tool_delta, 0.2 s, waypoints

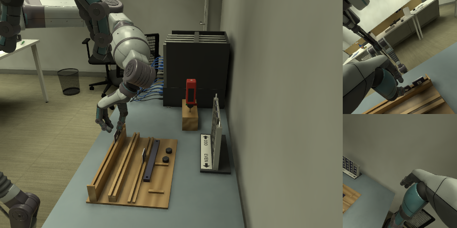R -171 94 397, 0 100 0, 100 0 -8, 119, tips 21 -14 152, 30 130 154, 6 130 155. L -219 533 899, 0 100 0, 100 0 -9, 13, tips 21 -41 153, 30 -75 155, 6 -75 154. Base. Camera 1433, 0 47 88, 100 0 0

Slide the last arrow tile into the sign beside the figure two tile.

R500500500t500500500i500500500m500500500 L500500517500500501499t500499500i500500500m500500500 B500500500
